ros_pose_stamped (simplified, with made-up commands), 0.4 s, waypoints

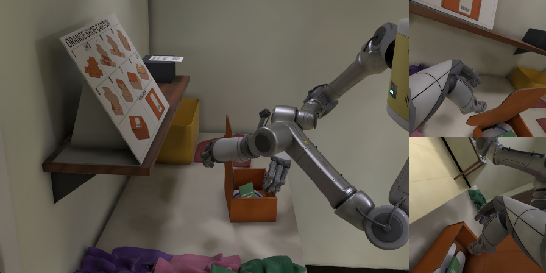R 473 -43 123, 39 15 -91, -12 99 12, 58, tips 12 8 134, 24 83 135, 6 82 135, -11 82 131. L 627 26 252, 4 -79 -62, -100 -5 1, 48, tips 13 -19 134, 25 -83 135, 7 -83 135, -12 -83 132. Base. Camera 673 1338 803, 0 -94 -35, -100 -1 1
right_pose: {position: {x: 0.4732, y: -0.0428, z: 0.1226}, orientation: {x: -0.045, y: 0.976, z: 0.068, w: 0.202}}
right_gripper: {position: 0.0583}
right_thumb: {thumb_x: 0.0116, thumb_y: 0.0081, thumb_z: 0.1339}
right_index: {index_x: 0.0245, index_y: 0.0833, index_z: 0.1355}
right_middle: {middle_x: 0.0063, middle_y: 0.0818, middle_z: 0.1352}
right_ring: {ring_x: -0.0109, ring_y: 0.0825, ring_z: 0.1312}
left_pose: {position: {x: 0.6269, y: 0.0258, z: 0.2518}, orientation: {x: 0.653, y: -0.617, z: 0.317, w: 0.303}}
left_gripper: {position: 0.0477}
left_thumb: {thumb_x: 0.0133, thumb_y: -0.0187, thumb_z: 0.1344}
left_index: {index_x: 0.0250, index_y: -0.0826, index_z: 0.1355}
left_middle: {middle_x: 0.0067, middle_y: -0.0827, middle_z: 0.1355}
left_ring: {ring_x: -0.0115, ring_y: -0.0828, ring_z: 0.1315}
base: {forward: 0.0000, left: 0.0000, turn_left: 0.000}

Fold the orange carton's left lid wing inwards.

right_pose: {position: {x: 0.4819, y: -0.0358, z: 0.0940}, orientation: {x: -0.046, y: 0.973, z: 0.070, w: 0.215}}
right_gripper: {position: 0.0372}
right_thumb: {thumb_x: 0.0137, thumb_y: 0.0215, thumb_z: 0.1339}
right_index: {index_x: 0.0245, index_y: 0.0765, index_z: 0.1355}
right_middle: {middle_x: 0.0063, middle_y: 0.0763, middle_z: 0.1352}
right_ring: {ring_x: -0.0109, ring_y: 0.0770, ring_z: 0.1312}
left_pose: {position: {x: 0.6397, y: 0.0264, z: 0.2491}, orientation: {x: 0.654, y: -0.617, z: 0.317, w: 0.303}}
left_gripper: {position: 0.0474}
left_thumb: {thumb_x: 0.0129, thumb_y: -0.0186, thumb_z: 0.1344}
left_middle: {middle_x: 0.0066, middle_y: -0.0828, middle_z: 0.1355}
left_ring: {ring_x: -0.0115, ring_y: -0.0824, ring_z: 0.1315}
